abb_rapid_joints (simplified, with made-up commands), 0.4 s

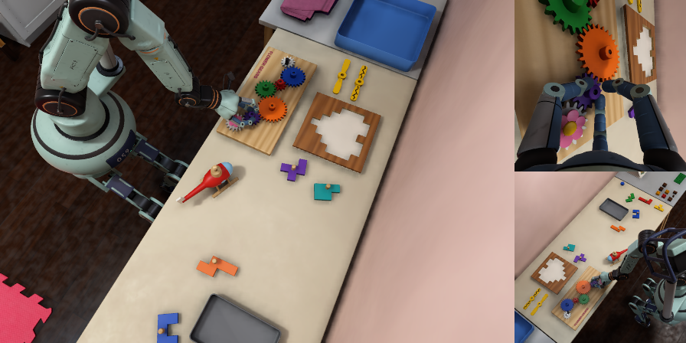R joints -33 23 137 0 -40 53, 399 300 59, 62 47 -63, 77 -52 37, 18, tips 0 -20 146, 10 6 143, -18 10 146. Torso joints 149. Base. Camera 683 -237 982, -17 35 -92, 88 47 2
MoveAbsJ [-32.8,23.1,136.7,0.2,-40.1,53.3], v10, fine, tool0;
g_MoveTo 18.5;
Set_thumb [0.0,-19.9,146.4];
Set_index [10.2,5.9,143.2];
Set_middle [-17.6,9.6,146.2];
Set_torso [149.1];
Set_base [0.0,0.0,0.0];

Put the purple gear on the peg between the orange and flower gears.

MoveAbsJ [-32.7,23.6,136.6,0.1,-40.5,53.3], v10, fine, tool0;
g_MoveTo 3.4;
Set_thumb [0.0,-15.5,144.8];
Set_index [10.1,5.9,143.2];
Set_middle [-13.3,5.4,144.2];
